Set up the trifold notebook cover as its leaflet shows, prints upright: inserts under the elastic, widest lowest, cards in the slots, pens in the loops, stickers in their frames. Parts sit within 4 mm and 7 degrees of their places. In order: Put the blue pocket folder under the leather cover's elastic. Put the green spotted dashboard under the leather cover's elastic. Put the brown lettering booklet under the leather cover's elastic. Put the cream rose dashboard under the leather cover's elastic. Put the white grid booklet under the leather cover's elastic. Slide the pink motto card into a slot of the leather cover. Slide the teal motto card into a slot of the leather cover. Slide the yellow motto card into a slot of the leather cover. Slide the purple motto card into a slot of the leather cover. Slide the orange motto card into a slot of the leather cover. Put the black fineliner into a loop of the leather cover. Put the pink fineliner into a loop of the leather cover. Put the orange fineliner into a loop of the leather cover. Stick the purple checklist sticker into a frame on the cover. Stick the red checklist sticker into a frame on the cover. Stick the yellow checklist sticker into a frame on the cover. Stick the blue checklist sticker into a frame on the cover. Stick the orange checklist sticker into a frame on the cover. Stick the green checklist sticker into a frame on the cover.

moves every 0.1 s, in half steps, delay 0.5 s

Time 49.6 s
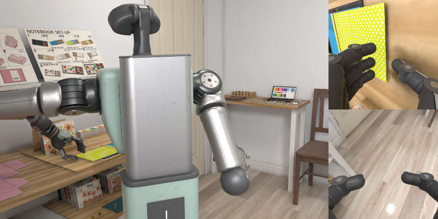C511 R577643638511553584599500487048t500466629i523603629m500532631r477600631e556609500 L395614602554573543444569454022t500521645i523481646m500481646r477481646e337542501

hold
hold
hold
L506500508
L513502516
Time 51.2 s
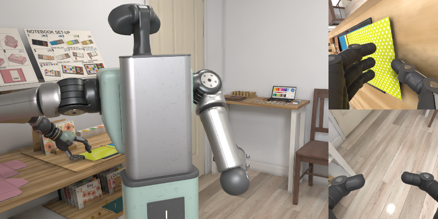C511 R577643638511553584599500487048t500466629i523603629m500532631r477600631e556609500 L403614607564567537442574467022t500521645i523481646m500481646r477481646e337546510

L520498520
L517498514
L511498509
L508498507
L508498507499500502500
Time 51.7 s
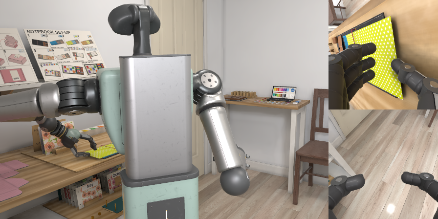C511 R577643638511553584599500487048t500466629i523603629m500532631r477600631e556609500 L408614613564567537442574467022t500521645i523481646m500481646r477481646e338548517

L509498505489500509500
L509500505480500517500
L506500508476500519500
L505498507476500519500
L498498496485500514500
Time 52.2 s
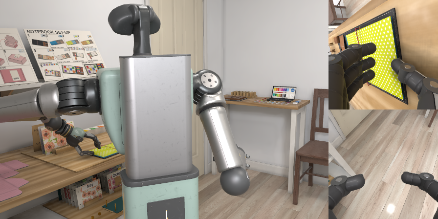C511 R577643638511553584599500487048t500466629i523603629m500532631r477600631e556609500 L411614616564567537442574467022t500521645i523481646m500481646r477481646e338549521

L491498487
L487498481
L489498485
L495498490
L497498495
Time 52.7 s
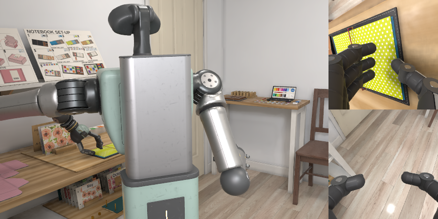C511 R577643638511553584599500487048t500466629i523603629m500532631r477600631e556609500 L413614618554581523433558455022t500521645i523481646m500481646r477481646e341547535

hold
L500500497
hold
hold
L491492492507502501500
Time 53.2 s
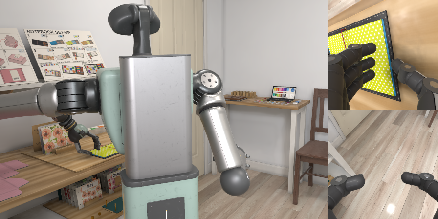C511 R577643638511553584599500487048t500466629i523603629m500532631r477600631e556609500 L410614615553582523432557454022t500521645i523481646m500481646r477481646e340547532

L479486484516504503500
L470480477523506504500
L464478474526506504500
L457476473530506505500
L454474471533508505500
L452472469536508505500
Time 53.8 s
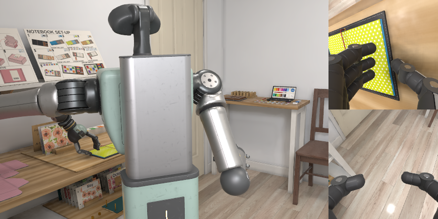C511 R577643638511553584599500487048t500466629i523603629m500532631r477600631e556609500 L408613614553581525431558457022t500521645i523481646m500481646r477481646e339546527

L454474471536508505500
L451474471534508506500
L450474472534508506500
L450476475534506506500
L447478478534506506500
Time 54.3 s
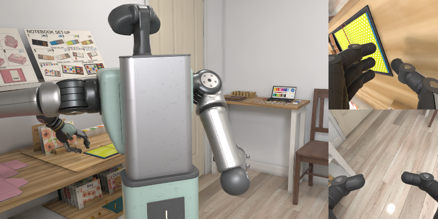C511 R577643638511553584599500487048t500466629i523603629m500532631r477600631e556609500 L397607607551574543426563479022t500521645i523481646m500481646r477481646e337541502

L442478484536508505500
L441480491536508505500e513492464
L438484502534508506500
L433486511534508506500
L428490519533508505500
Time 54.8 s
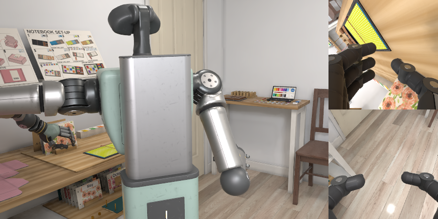C511 R577643638511553584599500487048t500466629i523603629m500532631r477600631e556609500 L383600600551560562421561505022t500521645i523481646m500481646r477481646e341533481

L421492530533506505500
L418494537534506506500
L416496541534508506500
L415496546534508506500
L414496547534506506500
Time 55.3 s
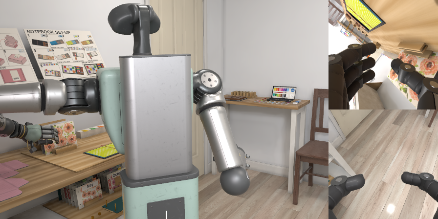C511 R577643638511553584599500487048t500466629i523603629m500532631r477600631e556609500 L365595600554541574420551530022t500521645i523481646m500481646r477481646e342532478

L417494547533506508500
L421494545532506506500
L436496537527504505500
L454500526520504504500
L467496517514502502500
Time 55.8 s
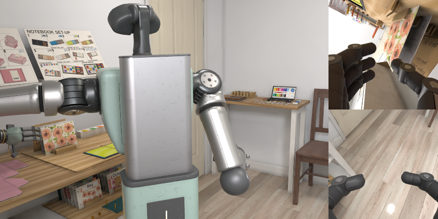C511 R577643638511553584599500487048t500466629i523603629m500532631r477600631e556609500 L341594612558519579421534550022t500521645i523481646m500481646r477481646e338542495

L480496511510500501500
L490496505
hold
hold
hold
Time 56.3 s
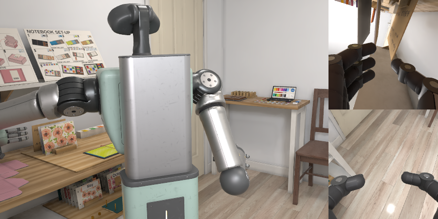C511 R577643638511553584599500487048t500466629i523603629m500532631r477600631e556609500 L324593622562503578423517561022t500521645i523481646m500481646r477481646e341561517

hold
L511506520508500509500
L521514540516498519500
L526516546517498520500
L524510542514500517500
L522506532509500511500
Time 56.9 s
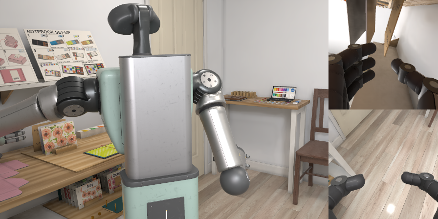C511 R577643638511553584599500487048t500466629i523603629m500532631r477600631e556609500 L321593623562500578423515561022t500521645i523481646m500481646r477481646e342563519

L519502524
L519500521
L520496520
L514496512
hold
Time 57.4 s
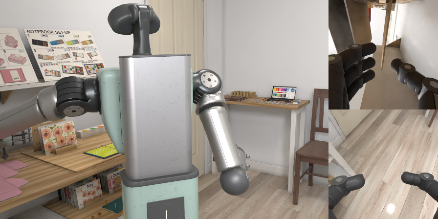C511 R577643638511553584599500487048t500466629i523603629m500532631r477600631e556609500 L326596633562500578422496562022t500521645i523481646m500481646r477481646e344566528

hold
Lt500499500r500501500
Lt500496500i500504500m500504500r500504500
hold
Lt500496500r500504500
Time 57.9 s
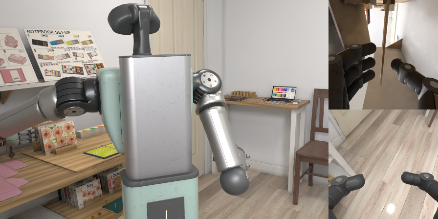C511 R577643638511553584599500487048t500466629i523603629m500532631r477600631e556609500 L330597638562500579421495562022t500521645i523481646m500481646r477481646e345566530

Lt500496500i500504500m500504500r500504500
Lt500496500i500504500r500504500
Lt500496500m500504500r500504500
Lt500496500i500504500m500504500r500504500
Lt500496500i500504500m500504500r500504500
Lt500496500i500504500m500504500r500504500
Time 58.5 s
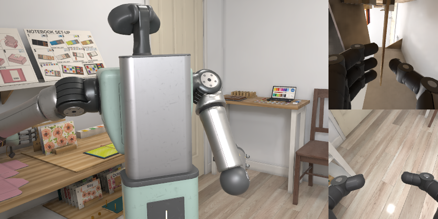C511 R577643638511553584599500487048t500466629i523603629m500532631r477600631e556609500 L330597638562500579421496562015t500517645i523485646m500484646r477485646e345566530

Lt500496500i500504500m500504500r500504500
Lt500496500i500504500m500504500r500504500
Lt500501500i500502500m500504500r500504500
Lt500497499m500501500r500501500
Lt500491496i500504498m500503498r500503498
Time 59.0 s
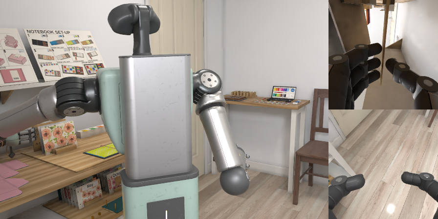C511 R577643638511553584599500487048t500466629i523603629m500532631r477600631e556609500 L330597638562500579421496562004t500512645i523490646m500490646r477491646e345566530

Lt500485493i500506497m500505497r500505497
Lt500484492i500507497m500506497r500507497
Li500508496m500507497r500508496
Li500508497
hold
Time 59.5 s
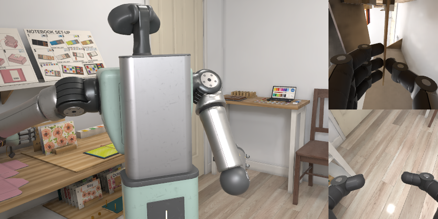C511 R577643638511553584599500487048t500466629i523603629m500532631r477600631e556609500 L330597638562500579421496562000t500510645i523492647m500493646r477493647e345566530

Lr500508497
L501494498502500501500
L501474498
L504448498
L505426494499502502500
L505414494499504502500
L505400494500504500500
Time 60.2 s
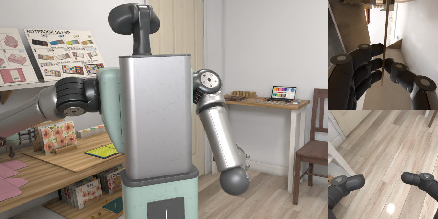C511 R577643638511553584599500487048t500466629i523603629m500532631r477600631e556609500 L330597638562500579421495562000t500508644i523493646m500493646r477494646e345566530

L508396494498504499500
L511406491497504495500
L517422486492506488500
L523442483487506481500
L527458481486506477500
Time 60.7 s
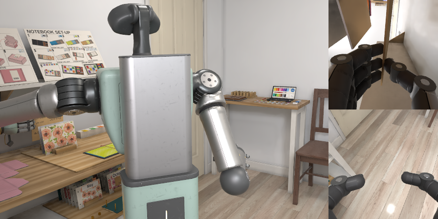C511 R577643638511553584599500487048t500466629i523603629m500532631r477600631e556609500 L331577637563500577423495563000t500508644i523493646m500493646r477493647e339551523

L530478478483506474500
L531490477481506470500
L532496475479506469500
L532500475479506469500
L535502475479506469500
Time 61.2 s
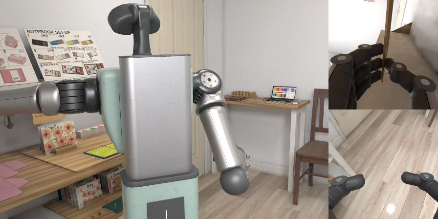C511 R577643638511553584599500487048t500466629i523603629m500532631r477600631e556609500 L335558634567498574426511567000t500508644i523493646m500493646r477493647e337541514

L534504473481504470500
L534504473479504469500
L535506472479506469500
L538510472478506470500
L539514473478504470500
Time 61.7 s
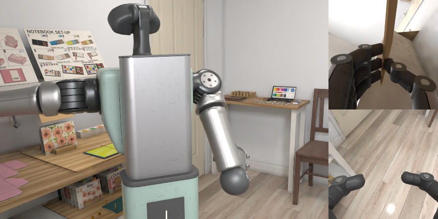C511 R577643638511553584599500487048t500466629i523603629m500532631r477600631e556609500 L343558627569493572438544565000t500508644i523493646m500493646r477493647e337542507

L540518472478504470500
L543524469478504470500
L547534467477502472500
L553546466475502473500t500487494i500508496r500509495
L557556465474500475500
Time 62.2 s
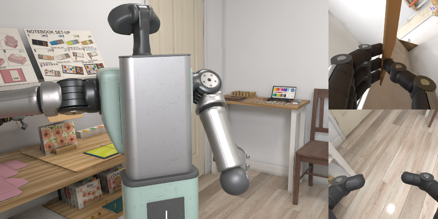C511 R577643638511553584599500487048t500466629i523603629m500532631r477600631e556609500 L353561620569487571457572555000t500508644i523493646m500493646r477493647e337542499

L558562463474500478500
L560568462474498481500
L562574461474498481500
L562576461474498481500
L558574463474498481500
